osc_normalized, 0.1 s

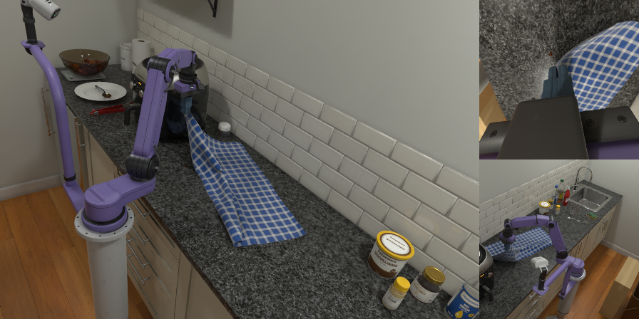R 436 279 232, 3 1 -100, 98 20 3, 2. Camera -245 -765 809, 60 60 -53, 77 -62 16

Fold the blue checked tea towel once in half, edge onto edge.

[-0.082, -0.013, 0.005, -0.003, 0.014, -0.005, 1.00]
